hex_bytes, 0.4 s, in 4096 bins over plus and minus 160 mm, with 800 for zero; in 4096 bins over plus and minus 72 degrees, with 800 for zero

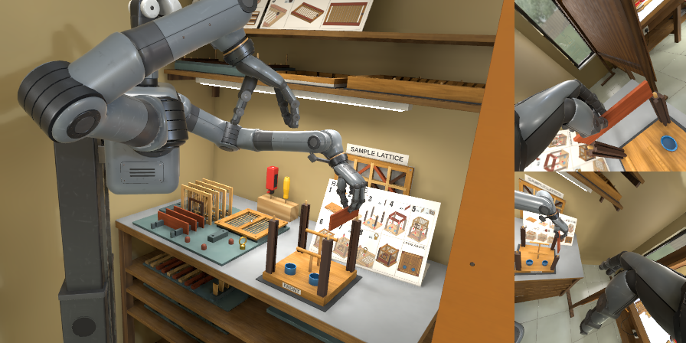R 21 147 876, 0 100 0, 98 0 21, 96, tips 17 -13 122, 29 106 123, 6 107 125, -18 107 121. L 315 466 1220, 3 100 -3, -72 5 69, 1, tips 17 -38 123, 24 -56 125, 6 -55 124, -13 -37 61. Camera 1588, 2 29 96, 100 -6 0

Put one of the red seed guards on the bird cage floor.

7FF7FF8008008008010008008008008008008008008008008008008008047FD8607F47EA7DFFEA800800800800800800800800800800800800
